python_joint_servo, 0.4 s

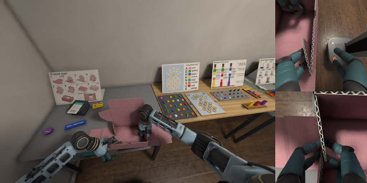R joints 33 22 -53 89 44 -98 -41, 420 -105 795, -11 0 -99, 2 100 0, 0, tips 17 -1 126, 19 12 128, -19 6 125, -19 -8 126. L joints 6 46 -38 116 67 -67 36, 336 99 818, -3 -56 -83, -100 5 0, 65, tips 19 40 131, 19 -42 131, -19 -39 131, -19 40 131. Torso joints 737. Base. Camera 132 -12 1446, 75 -11 -65, -15 -99 0
right.servo_j([0.576, 0.384, -0.922, 1.557, 0.761, -1.719, -0.710])
right.gripper.move(0.000)
right.move_thumb(0.017, -0.001, 0.126)
right.move_index(0.019, 0.012, 0.128)
right.move_middle(-0.019, 0.006, 0.125)
right.move_ring(-0.019, -0.008, 0.126)
left.servo_j([0.111, 0.808, -0.663, 2.027, 1.164, -1.176, 0.625])
left.gripper.move(0.065)
left.move_thumb(0.019, 0.040, 0.131)
left.move_index(0.019, -0.042, 0.131)
left.move_middle(-0.019, -0.039, 0.131)
left.move_ring(-0.019, 0.040, 0.131)
torso.move(0.737)
base.move(0.000, 0.000, 0.000)

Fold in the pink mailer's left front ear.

right.servo_j([0.575, 0.369, -0.928, 1.508, 0.767, -1.701, -0.732])
right.move_thumb(0.017, 0.020, 0.110)
right.move_index(0.019, -0.008, 0.119)
right.move_middle(-0.019, -0.006, 0.121)
right.move_ring(-0.019, 0.007, 0.120)
left.servo_j([0.119, 0.789, -0.720, 2.105, 1.024, -1.226, 0.759])
left.gripper.move(0.064)
left.move_index(0.019, -0.041, 0.131)
left.move_middle(-0.019, -0.040, 0.131)
torso.move(0.736)
